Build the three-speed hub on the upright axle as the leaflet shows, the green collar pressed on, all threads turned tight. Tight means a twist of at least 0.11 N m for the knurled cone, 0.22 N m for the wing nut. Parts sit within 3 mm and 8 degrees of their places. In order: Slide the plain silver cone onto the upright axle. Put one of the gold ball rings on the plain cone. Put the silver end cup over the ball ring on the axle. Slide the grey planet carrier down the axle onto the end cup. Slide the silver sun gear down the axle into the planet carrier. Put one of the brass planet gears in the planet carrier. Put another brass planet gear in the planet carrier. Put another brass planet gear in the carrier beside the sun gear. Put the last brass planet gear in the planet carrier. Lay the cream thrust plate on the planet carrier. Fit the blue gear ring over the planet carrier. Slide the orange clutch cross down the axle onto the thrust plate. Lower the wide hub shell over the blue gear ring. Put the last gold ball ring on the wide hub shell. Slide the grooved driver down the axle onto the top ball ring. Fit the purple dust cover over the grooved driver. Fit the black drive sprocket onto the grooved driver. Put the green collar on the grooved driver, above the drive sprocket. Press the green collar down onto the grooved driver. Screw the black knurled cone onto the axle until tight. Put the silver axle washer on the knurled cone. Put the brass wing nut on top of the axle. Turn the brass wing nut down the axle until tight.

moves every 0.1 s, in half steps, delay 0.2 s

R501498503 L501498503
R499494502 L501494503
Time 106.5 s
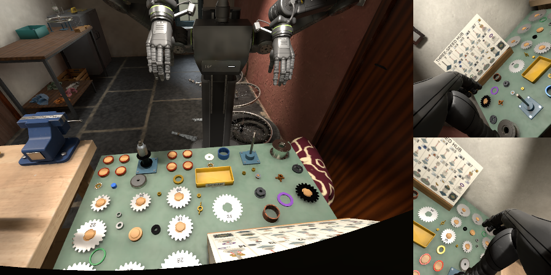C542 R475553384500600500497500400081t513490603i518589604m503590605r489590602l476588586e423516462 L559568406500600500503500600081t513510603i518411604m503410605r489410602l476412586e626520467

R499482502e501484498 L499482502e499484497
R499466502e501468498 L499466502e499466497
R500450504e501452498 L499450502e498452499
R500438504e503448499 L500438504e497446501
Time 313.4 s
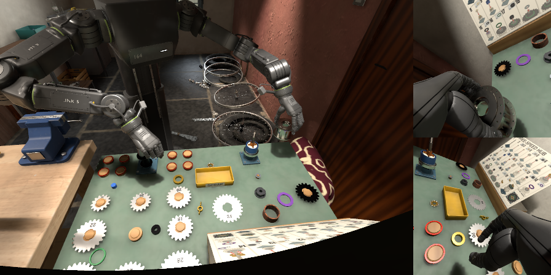C542 R459618363508599510578500438010t513523605i513555605m505537562r491534555l482533550e363556371 L573607391500600500440500580063t513499605i518418606m503428605r489425602l477426592e547569485

L388460479e508464474
L402480482e510458475
L424500488e506466478
L453524494e504478486
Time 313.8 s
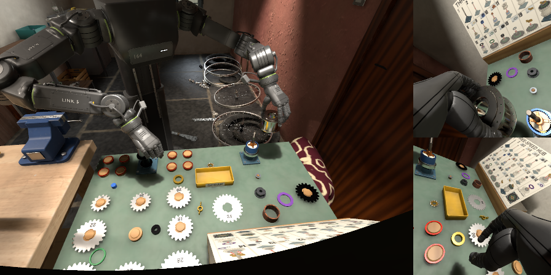C542 R459618363508599510578500438010t513523605i513555605m505537562r491534555l482533550e363556371 L555598388501600500440501580063t513499605i518418606m503428605r489425602l477426592e548564482

L476544498e500494493
L490558501e497510498
L496566502e492522498
L498568503e489528498
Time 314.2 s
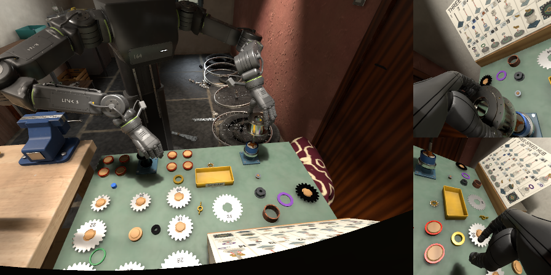C542 R459618363508599510578500438010t513523605i513555605m505537562r491534555l482533550e363556371 L547602386500600500440500580063t512499605i518418606m503428605r489425602l477426592e549561480

L499564502e489526498
L498550503
L498528503t499471499m501513499
hold
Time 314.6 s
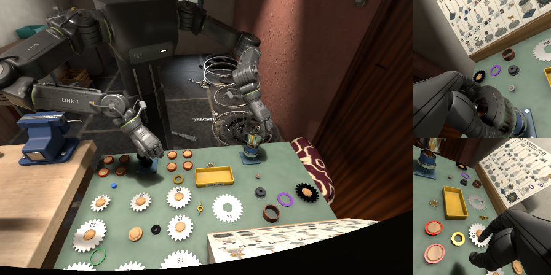C542 R459618363508599510578500438010t513523605i513555605m505537562r491534555l482533550e363556371 L547614386500600500440500580063t512499605i518418606m503428605r489425602l477425592e547566480

hold
hold
L499494502
Le506480494
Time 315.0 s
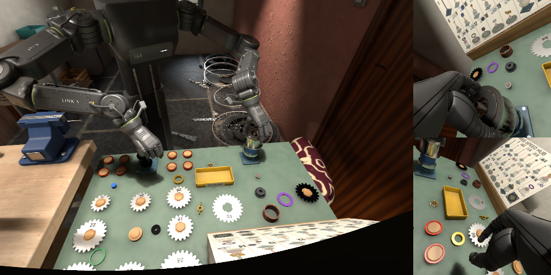C542 R459618363508599510578500438010t513523605i513555605m505537562r491534555l482533550e363556371 L547618387500600500440500580064t511499605i518418606m504427606r489425602l477425592e547567480

Le511460488
Lt502471498i499514502e515444486
Le514436483
Le511436481
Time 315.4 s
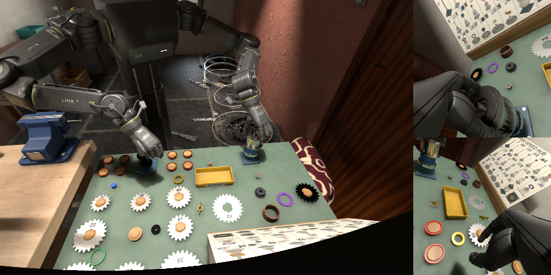C542 R459618363508599510578500438010t513523605i513555605m505537562r491534555l482533550e363556371 L546618386500600500440500580064t511499605i518418606m504427606r489425602l477425592e548562479

hold
hold
hold
hold
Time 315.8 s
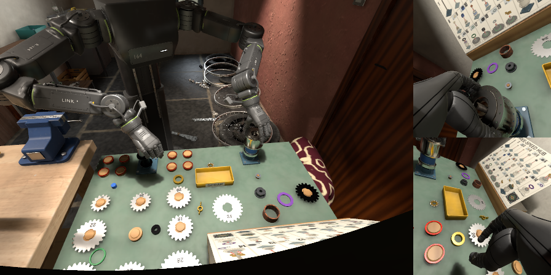C542 R459618363508599510578500438010t513523605i513555605m505537562r491534555l482533550e363556371 L547618386500600500440500580063t512498605i518417606m504427606r489425602l477425592e550554477

L499498502498500503500
L499498502496500507500
L498500503
L498502503498500503500t502472499i499516502m500513498
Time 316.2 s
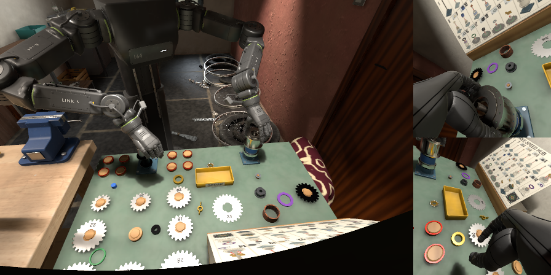C542 R459618363508599510578500438010t513523605i513555605m505537562r491534555l482533550e363556371 L547618386499600500440500580063t512498605i518417606m504427606r489425602l477425592e550554478

L498506503
L499508502
L499512502
L499516502
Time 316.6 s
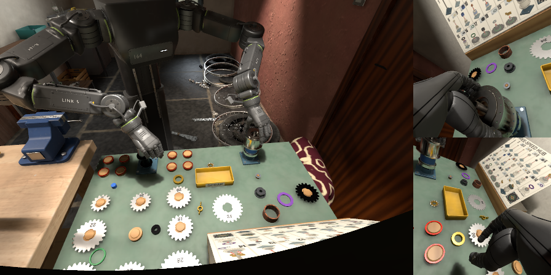C542 R459618363508599510578500438010t513523605i513555605m505537562r491534555l482533550e363556371 L546619387497600499440499580064t512499605i517418606m504427606r489425602l477425592e550555478

L499522502e496504491
L499526502
L498524503
L498520503
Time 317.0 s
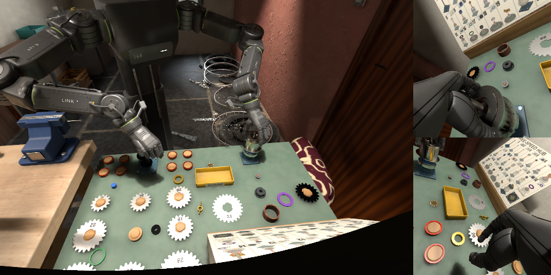C542 R459618363508599510578500438010t513523605i513555605m505537562r491534555l482533550e363556371 L546623386497600499440499580064t512499605i517418606m504427606r489425602l477425592e549556477

hold
L499504502
hold
hold
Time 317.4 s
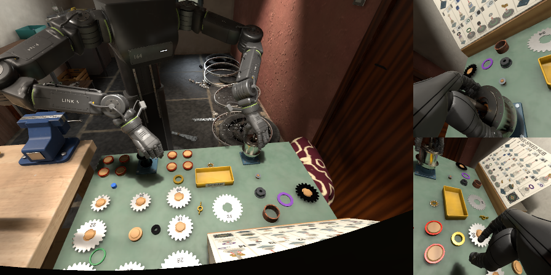C542 R459618363508599510578500438010t513523605i513555605m505537562r491534555l482533550e363556371 L546627386497600499440499580064t513499605i517418606m504427606r489425602l477425592e549558477

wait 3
L498500503t500485501i500507502m500506500l500499500
Lt500499500i500501500m500501500l500499500
Lt500501500i500500501m500499500r500499500
Lt500501500i500501500m500498500r500498500l500499499
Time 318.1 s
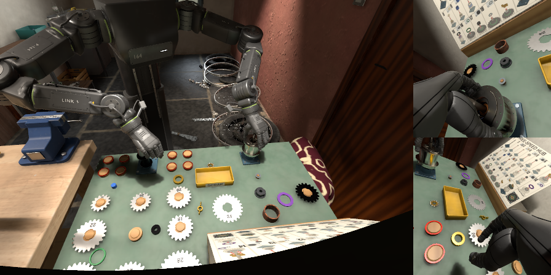C542 R459618363508599510578500438010t513523605i513555605m505537562r491534555l482533550e363556370 L546627386497600498440500580067t512501605i518415606m504427606r489425602l477425592e549558477

Lt500500501i499500500m500498500r500497500l500498499
Lt500501501i500499500m500497500r500496500l500497499
Lt500506499i500498500m500488500r500491500l499488495
Lt501507498i500498499m500486500r500487500l500489495
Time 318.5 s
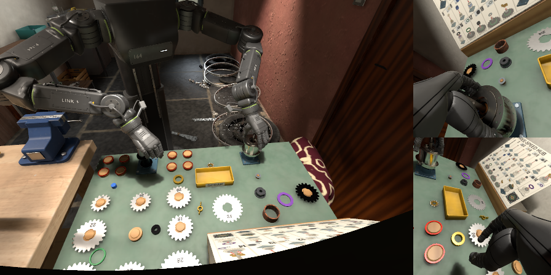C542 R459618363508599510578500438010t513523605i513555605m505537562r491534555l482533550e363556370 L546627386497600498440499580072t512504605i517414605m504425606r489423602l478426592e549558477

Lt501507497i500498499r500490500l500492496
Lt500503499i500497499l500495498
hold
hold
